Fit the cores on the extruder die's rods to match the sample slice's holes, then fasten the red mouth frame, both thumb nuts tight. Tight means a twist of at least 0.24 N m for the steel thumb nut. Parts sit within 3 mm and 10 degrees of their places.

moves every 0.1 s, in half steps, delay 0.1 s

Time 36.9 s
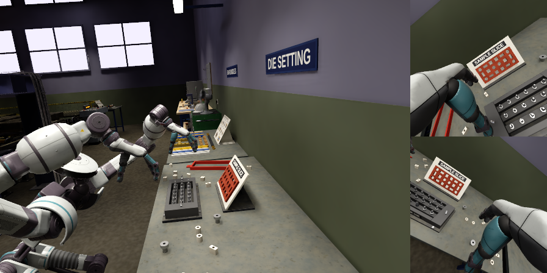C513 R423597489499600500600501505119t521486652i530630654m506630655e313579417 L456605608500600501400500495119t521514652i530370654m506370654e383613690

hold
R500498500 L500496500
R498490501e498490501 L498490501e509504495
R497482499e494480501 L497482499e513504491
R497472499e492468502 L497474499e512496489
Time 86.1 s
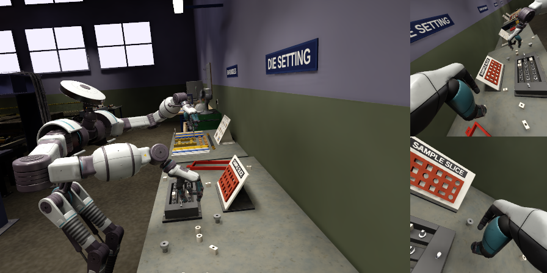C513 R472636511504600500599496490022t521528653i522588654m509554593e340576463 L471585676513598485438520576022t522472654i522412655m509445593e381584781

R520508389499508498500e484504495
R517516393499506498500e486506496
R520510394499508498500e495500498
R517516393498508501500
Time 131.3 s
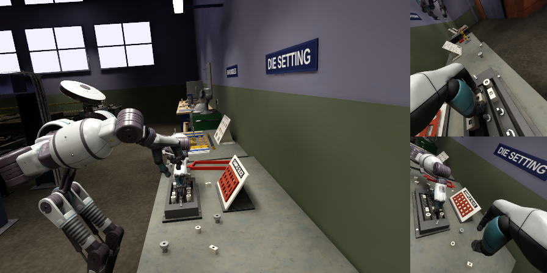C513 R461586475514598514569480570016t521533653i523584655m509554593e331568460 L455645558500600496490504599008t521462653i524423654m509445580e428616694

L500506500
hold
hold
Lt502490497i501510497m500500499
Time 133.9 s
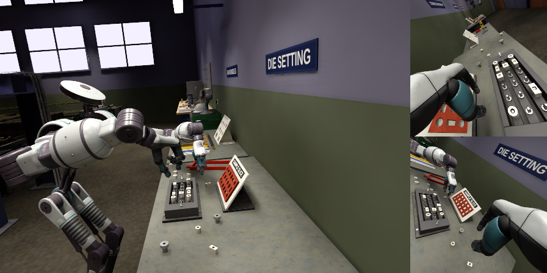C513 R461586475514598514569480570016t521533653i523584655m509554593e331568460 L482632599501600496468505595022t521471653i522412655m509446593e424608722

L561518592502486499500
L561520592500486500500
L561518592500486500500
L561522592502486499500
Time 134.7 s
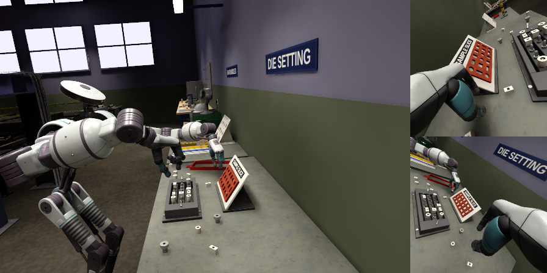C513 R461586475514598514569480570016t521533653i523584655m509554593e331568460 L508641638501600496449504586022t521471653i522412655m509446593e416608739

L555540586501486497500e490506515
L548544572501488497500
L534548554502492499500
L517536527502496499500
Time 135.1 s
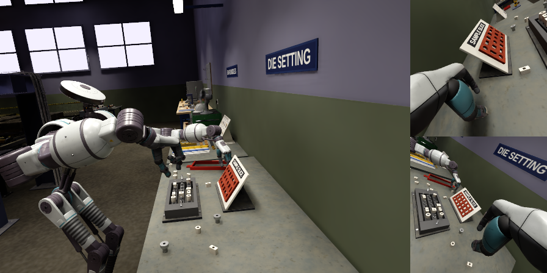C513 R461586475514598514569480570016t521533653i523584655m509554593e331568460 L520649655502600496441504581022t521471653i522412655m509446593e413610742

L507514508
hold
L499500498
hold
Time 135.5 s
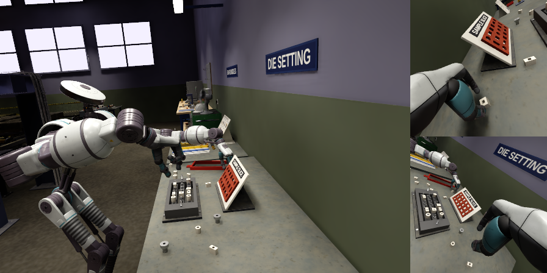C513 R461586475514598514569480570016t521533653i523584655m509554593e331568460 L523654659502600497440504580022t521471653i522412655m509446593e413611742

hold
L499518498t500499500i500502500
L496532497t501496500i501505500
L496538497i501505500
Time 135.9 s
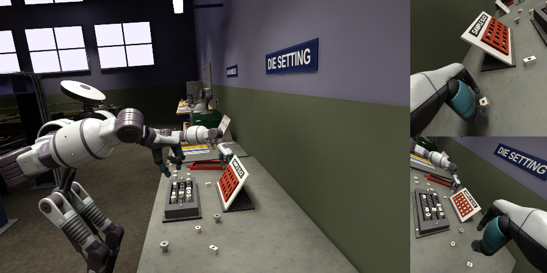C513 R461586475514598514569480570016t521533653i523584655m509554593e331568460 L523655659503600497440504580022t521471653i522412655m509446593e413612741

L499530498t500496500i500505500
L500518500t500497500i500505500
Lt500497500i500505500
Lt500497500i501505500
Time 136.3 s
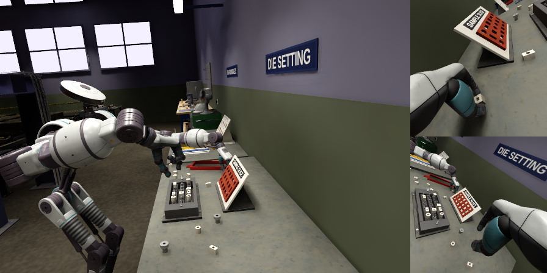C513 R461586475514598514569480570016t521533653i523584655m509554593e331568460 L522661658502600497440504580014t521466653i523419655m509446593e412615741

Lt500497500i501505500
Lt500497500i501503500
Li500504499
Lt501493498i501509497m500500497
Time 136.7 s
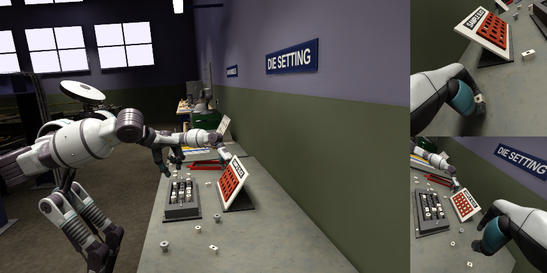C513 R461586475514598514569480570016t521533653i523584655m509554593e331568460 L522661658502600497440504580010t522464653i524423655m509446593e412615741

Lt501488496i502514495m500501496
Lt501487496m500500496
Lt501486496i502513496m500500496
L500496500m500500496
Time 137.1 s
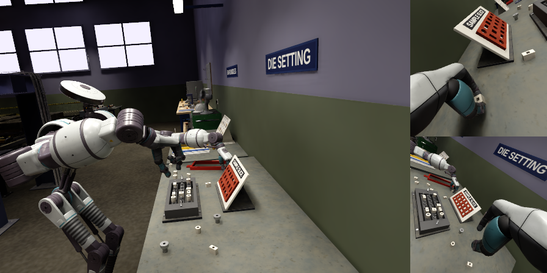C513 R461586475514598514569480570016t521533653i523584655m509554593e331568460 L522661658502600497440504580008t521464653i524425654m509446589e412615741

L497474495500498500500m500500496
L490450485500494500500m500500496
L473438462500484500500e500474516
L453440439500474500500t502486497m500500496
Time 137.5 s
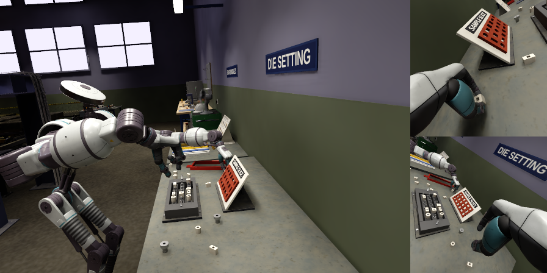C513 R461586475514598514569480570016t521533653i523584655m509554593e331568460 L522657657502600497438504579008t521464652i524425654m509446584e412613742

L442448422500470500500
L440458419500470500500
L438466415500470500500m500499498
L438470415501470502500
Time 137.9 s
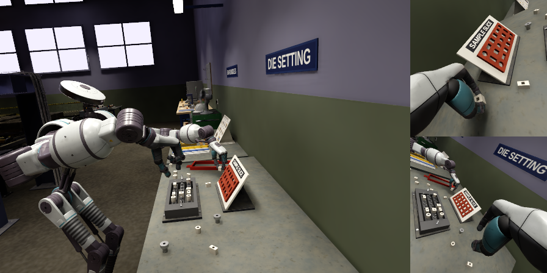C513 R460586475514598514569480570016t521533653i523584655m509554593e331568460 L510646642503600497423504564008t521463653i524425655m509446580e412610743

L437472413501470502500e522500465
L437472413500468500500e526500456
L435476412500468500500e530504445
L435480412501470502500e533508435
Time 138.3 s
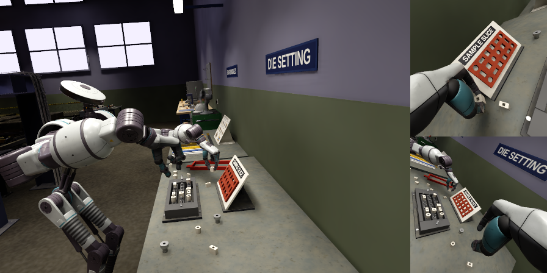C513 R461586475514598514569480570016t521533653i523584655m509554593e331568460 L497639625504600498411504545008t521463653i524425655m509445579e416610737

L435482412501470502500e534508425
L436484412501470502500e535508413
L436488410503470501500e535508404
L434492411503470501500e533508396
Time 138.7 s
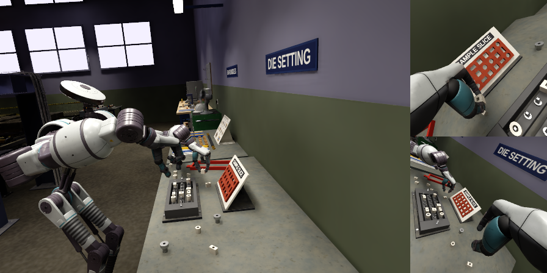C513 R461586475514598514569480570016t521533653i523584655m509554593e331568460 L483635607504600498403505524008t521463653i524425655m509445579e423612722

L433498409503470501500e527510390
L435504412503470501500e521512387
L446518425503474501500e513516402
L458530443501482502500e503520426
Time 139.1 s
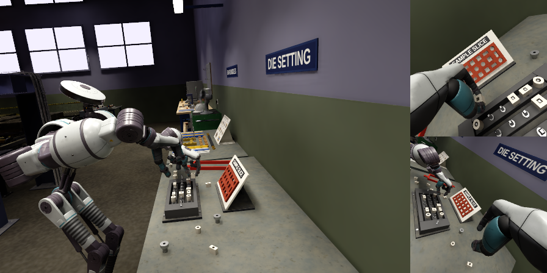C513 R461586475514598514569480570016t521533653i523584655m509554593e331568460 L469634589505600499400505501008t521463653i524425655m509445579e428615700

L477526469501490502500
L493514490
hold
hold
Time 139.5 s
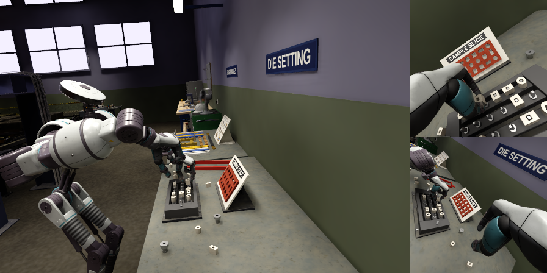C513 R461586475514598514569480570016t521533653i523584655m509554593e331568460 L463639581504600500400504492008t521463653i524425655m509445579e428618690

hold
L500500500
hold
R500500500 L502502499500496500500
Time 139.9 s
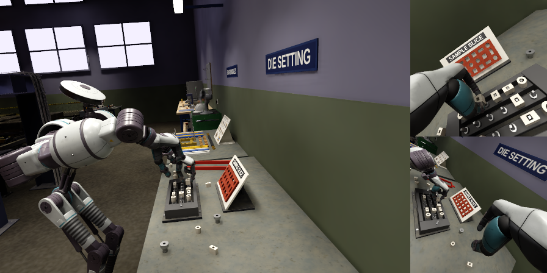C513 R461586475514598514569480570016t521533653i523584655m509554593e331568460 L463639581504600500400504492008t521463653i524425655m509445579e428618690

L504506498500492500500
L501514497
L499522498
L500524500
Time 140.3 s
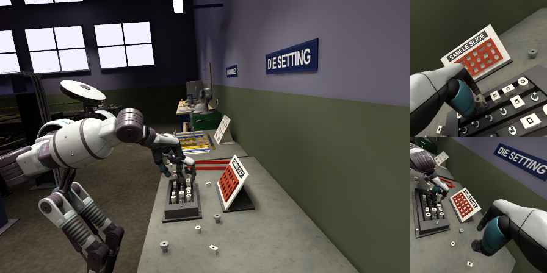C513 R461586475514598514569480570016t521533653i523584655m509554593e331568460 L464641581504600500401504489008t521463653i524425655m509445579e428619689

L500522500
L500514500
hold
hold
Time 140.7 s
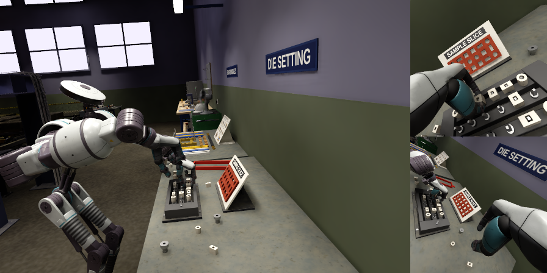C513 R461586475514598514569480570016t521533653i523584655m509554593e331568460 L463645581504600500401504489008t521463653i524425655m509445579e427621689

hold
Lt502493498i501506498
L500502500t500499500i500501500
Lt500501500i500499500
hold
